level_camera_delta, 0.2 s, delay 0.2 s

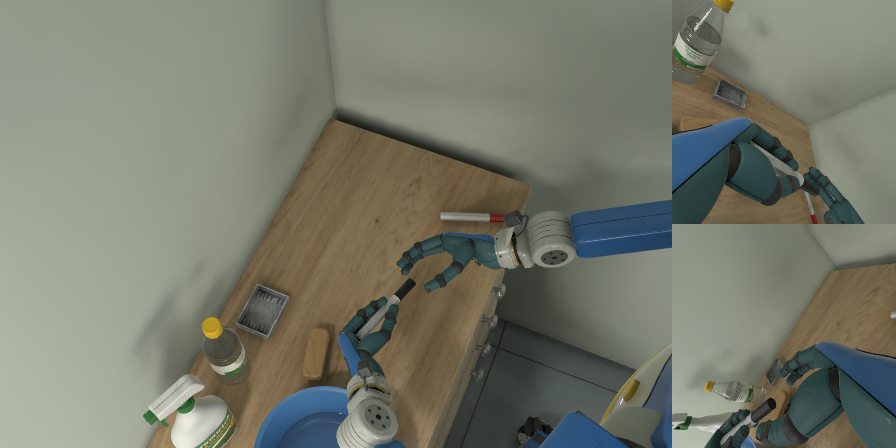R 51 1279 606, -81 5 -58, -48 51 72, 64, tips 15 9 125, 23 89 126, 7 88 125. L -5 1276 544, 59 8 80, 72 -49 -48, 5, tips 15 -36 124, 24 -55 126, 6 -56 125. Base. Camera 2247, -6 87 48, 100 7 0

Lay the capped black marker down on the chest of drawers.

R495500495502500499472t500513500i500485500m500485500 L500500500500500500495t503481493i497512495m500510495
